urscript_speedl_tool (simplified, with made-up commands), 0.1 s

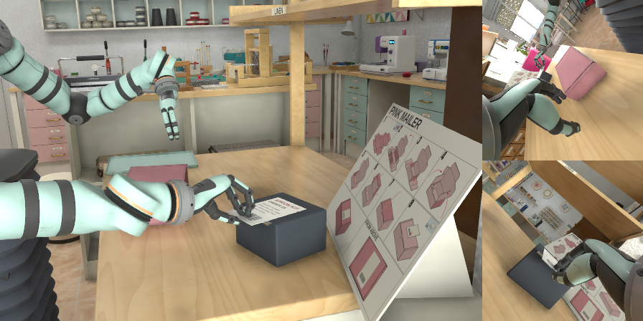R -10 281 713, 56 74 37, 61 -67 41, 4, tips 13 28 105, 17 43 106, 3 47 105. L -185 240 1183, 15 99 -6, -18 8 98, 50, tips 12 -8 104, 18 -70 106, 3 -70 106. Base. Camera 1142, -1 26 97, 100 3 0

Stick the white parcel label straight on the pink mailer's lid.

right: speedl(in_tool([-0.002, 0.031, -0.051, 0.00, 0.00, 0.00]), a=5)
right: rq_move(255)
right: set_thumb([-0.002, 0.010, -0.003])
right: set_index([0.000, 0.000, 0.000])
right: set_middle([0.000, -0.011, -0.010])
left: speedl(in_tool([0.000, 0.000, 0.000, 0.00, 0.00, 0.00]), a=5)
left: rq_move(96)
left: set_thumb([0.000, 0.000, 0.000])
left: set_index([0.000, 0.000, 0.000])
left: set_middle([0.000, 0.000, 0.000])
set_base([0.000, 0.000, 0.00])
